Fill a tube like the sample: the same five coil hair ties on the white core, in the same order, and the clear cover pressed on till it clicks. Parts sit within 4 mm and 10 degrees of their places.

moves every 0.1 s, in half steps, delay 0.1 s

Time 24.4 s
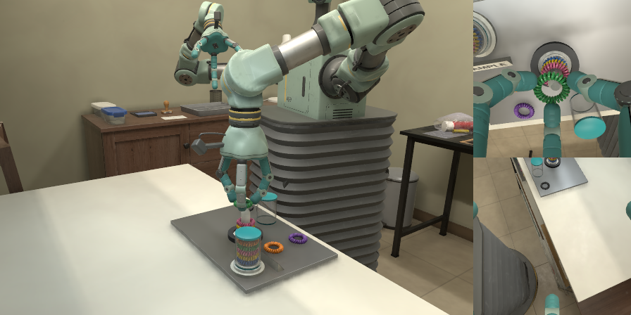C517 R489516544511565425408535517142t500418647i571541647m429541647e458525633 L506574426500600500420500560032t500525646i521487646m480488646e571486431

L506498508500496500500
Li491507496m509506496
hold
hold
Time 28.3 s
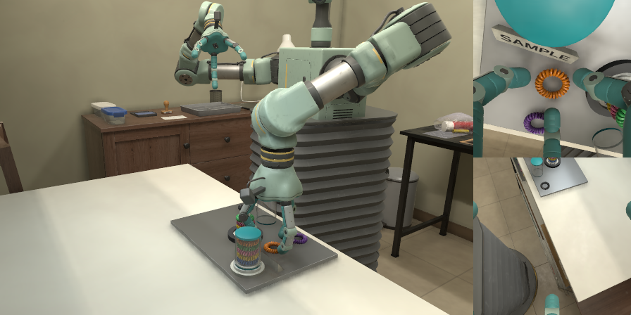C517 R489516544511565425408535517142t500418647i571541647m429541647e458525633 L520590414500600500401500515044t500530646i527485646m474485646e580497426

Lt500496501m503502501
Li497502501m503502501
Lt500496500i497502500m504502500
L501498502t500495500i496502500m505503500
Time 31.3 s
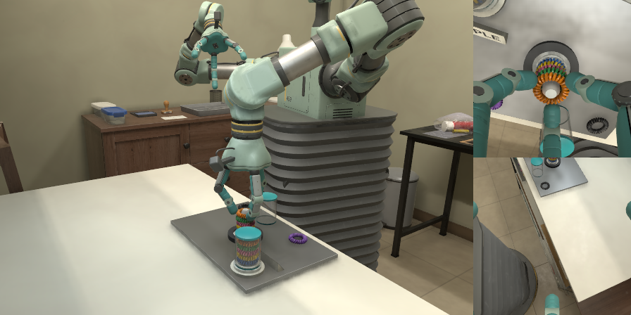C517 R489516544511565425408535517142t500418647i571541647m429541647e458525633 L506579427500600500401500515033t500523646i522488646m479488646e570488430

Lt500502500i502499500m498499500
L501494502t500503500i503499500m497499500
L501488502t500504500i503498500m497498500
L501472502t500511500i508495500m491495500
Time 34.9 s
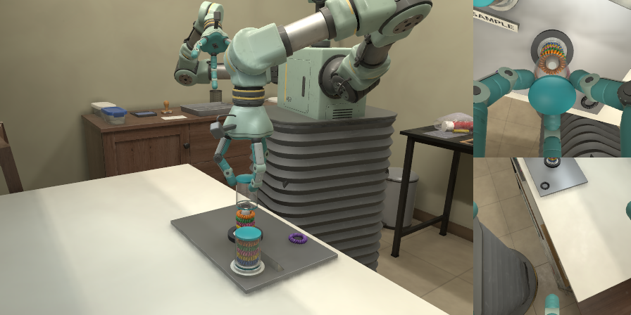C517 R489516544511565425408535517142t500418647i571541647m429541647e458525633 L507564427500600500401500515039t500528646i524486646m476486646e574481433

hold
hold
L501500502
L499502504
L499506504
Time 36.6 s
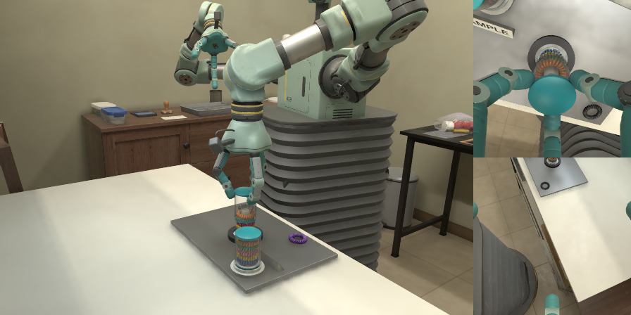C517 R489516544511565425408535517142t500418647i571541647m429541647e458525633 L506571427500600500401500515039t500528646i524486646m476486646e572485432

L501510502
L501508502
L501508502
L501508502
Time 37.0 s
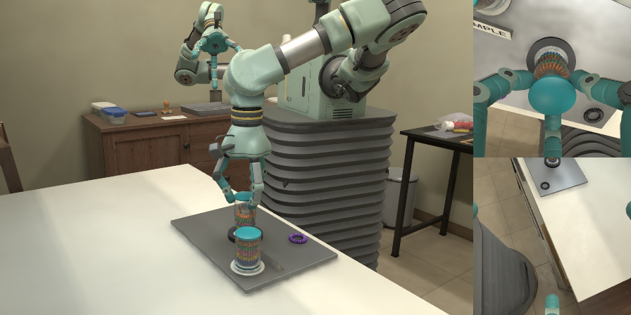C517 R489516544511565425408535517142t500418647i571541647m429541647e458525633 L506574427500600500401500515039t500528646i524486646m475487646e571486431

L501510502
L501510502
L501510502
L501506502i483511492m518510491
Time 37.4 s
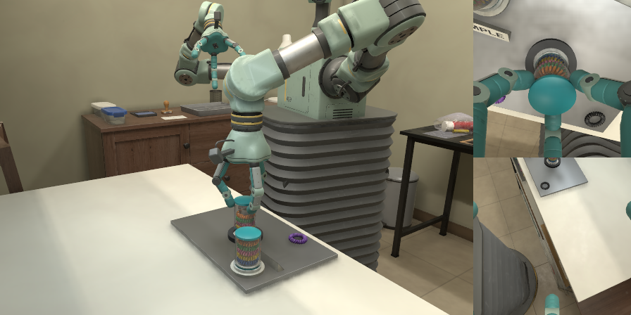C517 R489516544511565425408535517142t500418647i571541647m429541647e458525633 L506576427500600500401500515039t500528646i524486646m475487646e570487431

hold
hold
hold
L502504501t500484494i480511491m520512491
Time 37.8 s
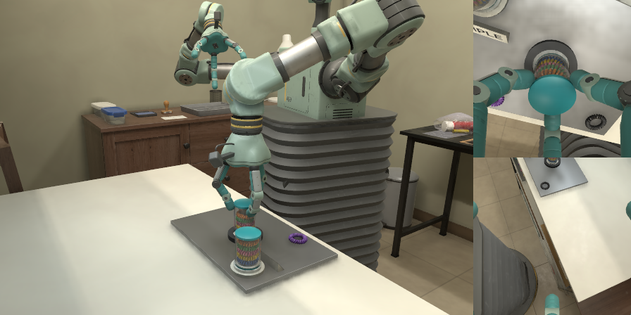C517 R489516544511565425408535517142t500418647i571541647m429541647e458525633 L506577427500600500401500515039t500528646i524486646m476486646e570487431

L502512501t500484493
L501518502i480511490m520512490
L501518502
L501518502
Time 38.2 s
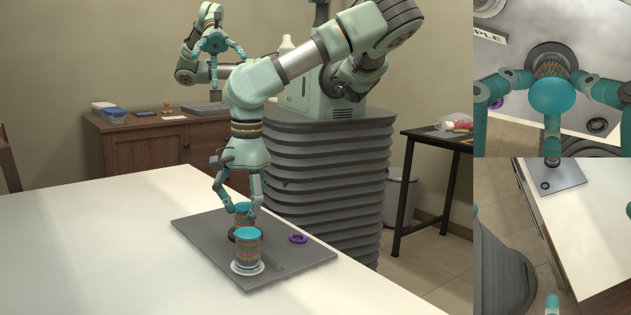C517 R489516544511565425408535517142t500418647i571541647m429541647e458525633 L506580427500600500401500515039t500527646i524486646m476486646e569488430

L503520503
L504524501
L504524501
hold
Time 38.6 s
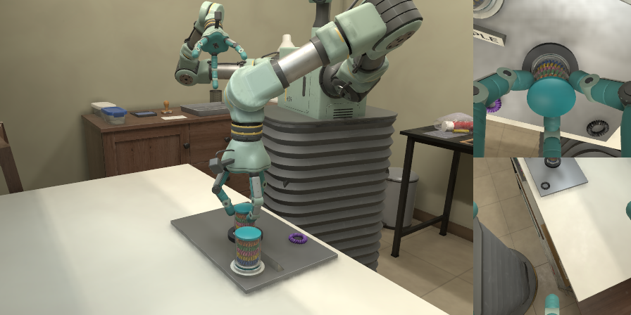C517 R489516544511565424408535516142t500418647i571541647m429541647e458525633 L506581427499600499401499515039t500526645i524485645m476486645e569489430

hold
hold
L504512501
L504502501
L504494501
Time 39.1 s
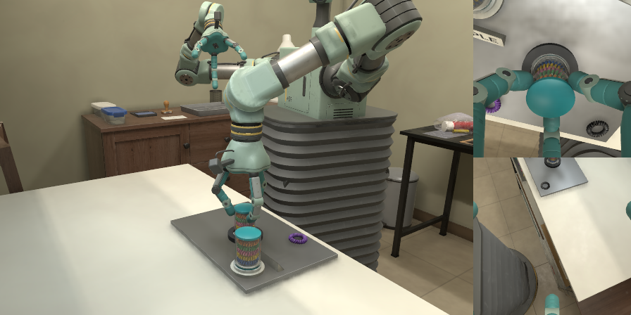C517 R489516544511565424408535517142t500418647i571541647m429541647e458526633 L506580427499600500401499515039t500526645i524485645m476485645e569489430

L504490501
L504488501
L503488503
hold
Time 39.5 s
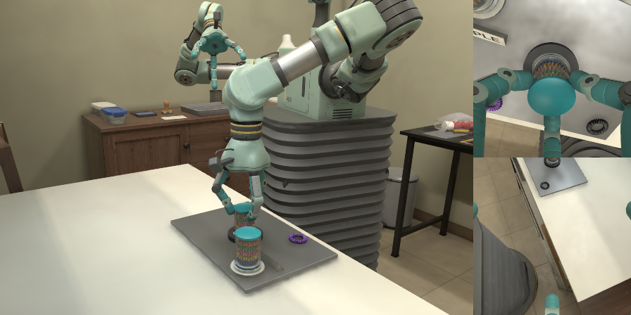C517 R489516544511565425408535517142t500418647i571541647m429541647e458525633 L506579427500600500401500515039t500527645i524486645m476486645e570488430

L501492502
hold
hold
hold
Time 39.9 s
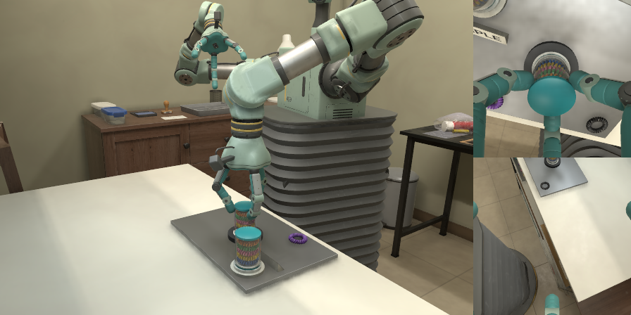C517 R489516544511565425408535517142t500418647i571541647m429541647e458525633 L506579427500600500401500515039t500527645i524486645m476486645e570487431

L501500502t500488496i485509494m516509494
L501504502t500496499i495503499m506503499
L501504502t500501500i501500500m499500500
Lt500502500i502499500m498499500
L501494502t500503499i502499499m497499499
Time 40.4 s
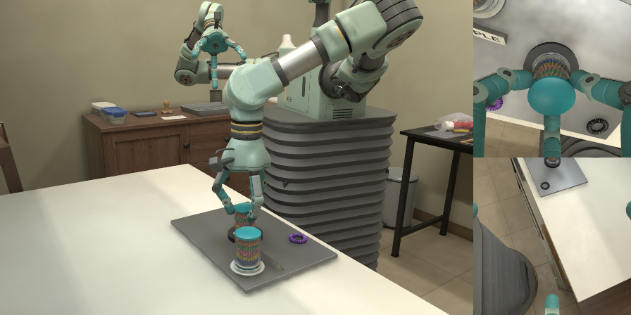C517 R489516544511565425408535517142t500418647i571541647m429541647e458525633 L506580427500600500401500515043t500529646i525485646m474485646e569488430

L503490503t500504500i503498500m497498500
L503476503t500512500i511494500m490494500
L503460503t500514501i512494501m489493501e507488504
L504434507494500505500i510495501e523476507
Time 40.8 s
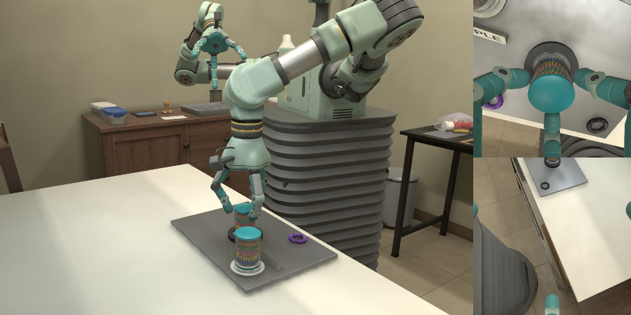C517 R489516544511565425408535517142t500418647i571541647m429541647e458525633 L506577427500600500401500515058t500537646i532481646m468481646e571486431

L510418514486500510500
L520418525478500518500m498499500
L529432534472500523500
L536448540471500525500t500501500
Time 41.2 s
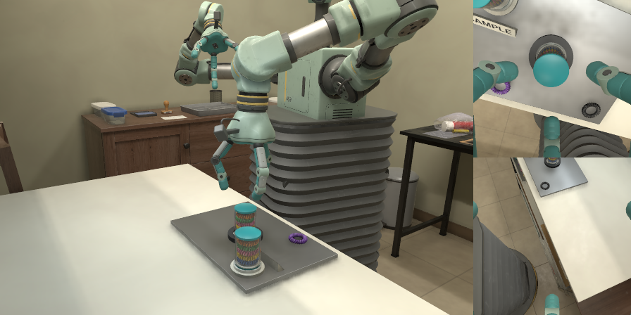C517 R489516544511565425408535517142t500418647i571541647m429541647e458525633 L508566429494600493401495515073t500545646i539478646m462478647e578482432

L539458543471500525500m499500500
L540462546474500523500
L538462547477500520500
L534466540485500514500
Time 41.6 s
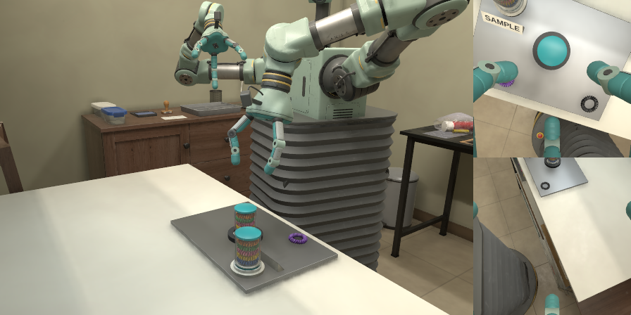C517 R489516544511565425408535517142t500418647i571541647m429541647e458525633 L515556437476593473404480518074t500545646i539477646m461478646e594478435

L526474531
L516484517498500501500
hold
hold
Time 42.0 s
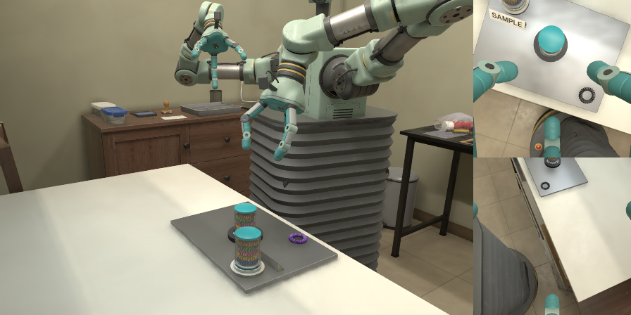C517 R489516544511565425408535517142t500418647i571541647m429541647e458525633 L519552441471590468405476519074t500545646i539477646m461478646e598476436

hold
hold
hold
hold
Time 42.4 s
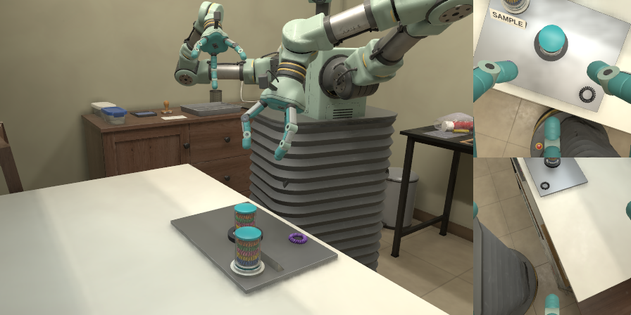C517 R489516544511565425408535517142t500418647i571541647m429541647e458525633 L519552441472591468405477519074t500545646i539477646m461478646e598476436

hold
hold
hold
hold
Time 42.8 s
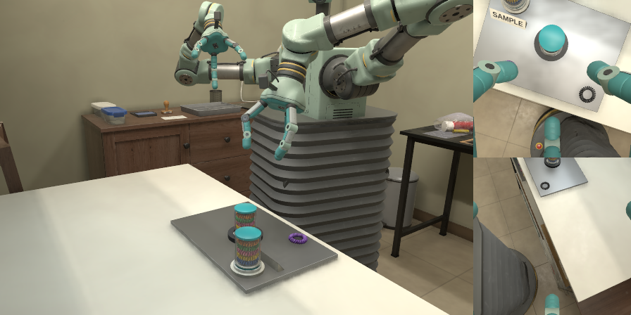C517 R489516544511565425408535517142t500418647i571541647m429541647e458525633 L519552441472591469405477519074t500545646i539477646m461478646e598476436

hold
hold
hold
hold
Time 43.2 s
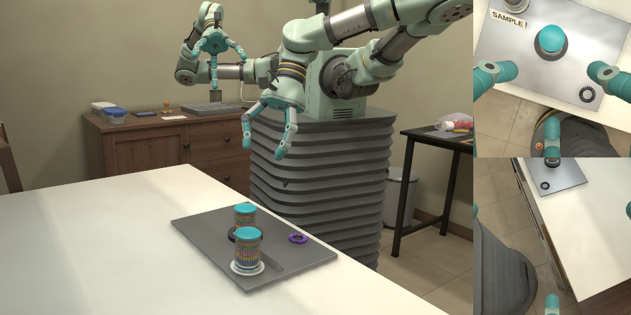C517 R489516544511565425408535517142t500418647i571541647m429541647e458525633 L519552441472591469405477519074t500545646i539477646m461478646e598476436

done
